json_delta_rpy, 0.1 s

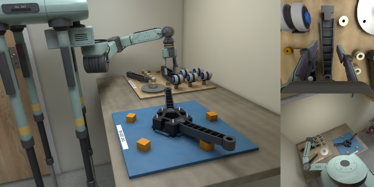R 687 134 78, 0 -13 -99, -100 1 0, 48. Base. Camera 181 -1066 419, 23 91 -35, 96 -26 -6

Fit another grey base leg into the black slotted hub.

{"arm": {"position": {"x": 0.0, "y": -0.1, "z": -7.1}}}
